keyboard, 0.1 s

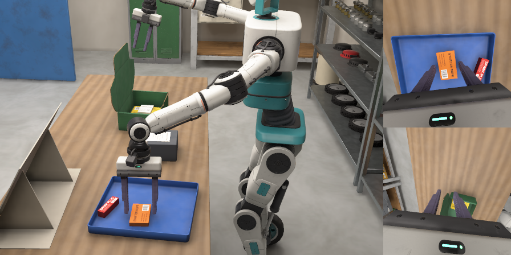R -235 604 2042, -25 97 -7, 96 24 -12, 40. L -143 836 1098, 0 99 -14, -100 0 0, 74. Base. Camera 868, 1 45 89, 100 -2 0

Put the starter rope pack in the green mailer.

L> f3 x4
